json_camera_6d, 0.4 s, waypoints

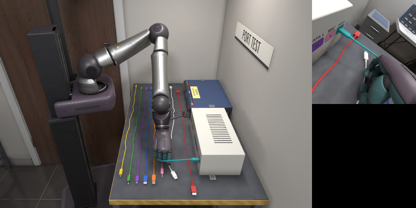R 51 237 965, 8 85 52, -1 52 -85, 7, tips 17 32 106, 18 63 108, 6 43 74, -10 41 66, -21 39 59. Base. Camera 710, -1 -85 -52
{"arm": {"position": [0.051, 0.237, 0.965], "rotation": [0.997, -0.062, -0.046, -0.006, 0.523, -0.852], "gripper": 0.007, "thumb": [0.017, 0.032, 0.106], "index": [0.018, 0.063, 0.108], "middle": [0.006, 0.043, 0.074], "ring": [-0.010, 0.041, 0.066], "little": [-0.021, 0.039, 0.059]}, "base": [0.000, 0.000, 0.000]}

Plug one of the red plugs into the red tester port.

{"arm": {"position": [0.079, 0.226, 0.879], "rotation": [0.997, -0.060, -0.049, -0.011, 0.517, -0.856], "gripper": 0.007, "thumb": [0.017, 0.032, 0.106], "index": [0.018, 0.063, 0.107], "middle": [0.006, 0.043, 0.074], "ring": [-0.010, 0.041, 0.066], "little": [-0.021, 0.039, 0.059]}, "base": [0.000, 0.000, 0.000]}
